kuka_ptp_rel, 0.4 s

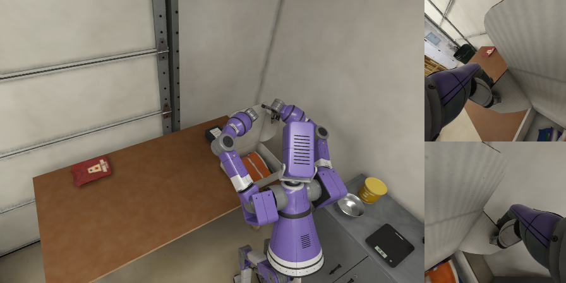R joints 130 30 -79 77 57 -110 84, 628 -207 336, 1 -1 -100, 67 -75 1, 0, tips 15 40 124, 22 52 126, 4 53 124, -12 53 122. L joints 152 22 -110 85 92 -110 124, 550 149 335, 0 0 -100, -31 -95 0, 0, tips 15 -39 124, 21 -51 126, 4 -52 125, -13 -51 122. Torso joints 407. Base. Camera -447 664 1390, 66 -28 -70, -31 -95 8

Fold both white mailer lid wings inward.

R: PTP_REL {A1 1.36, A2 0.45, A3 -2.05, A4 1.01, A5 2.48, A6 1.24, A7 0.26}
R: SET_thumb({thumb_x -2.7, thumb_y -21.2, thumb_z 8.7})
R: SET_index({index_x 1.6, index_y 12.7, index_z 5.3})
R: SET_middle({middle_x -0.9, middle_y 4.6, middle_z 2.4})
R: SET_ring({ring_x -0.8, ring_y 6.5, ring_z 2.3})
L: PTP_REL {A1 0.15, A2 0.21, A3 0.46, A4 0.94, A5 0.03, A6 0.47, A7 -0.44}
L: SET_thumb({thumb_x -3.4, thumb_y 21.0, thumb_z 7.9})
L: SET_index({index_x 0.5, index_y -12.0, index_z 4.3})
L: SET_middle({middle_x -0.3, middle_y -4.5, middle_z 1.5})
L: SET_ring({ring_x -1.0, ring_y -6.9, ring_z 2.6})
